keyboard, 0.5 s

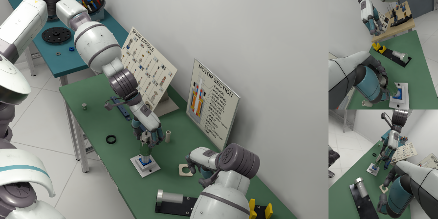R 176 925 612, -1 100 1, -50 -1 87, 12, tips 24 35 133, 26 81 135, 9 55 93. L -7 971 808, -1 100 -1, -88 0 47, 40, tips 21 -26 153, 34 -86 155, 9 -87 154. Base. Camera 1143, 5 70 71, 100 -7 0

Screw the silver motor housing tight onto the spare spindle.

L> a1 e5 x15
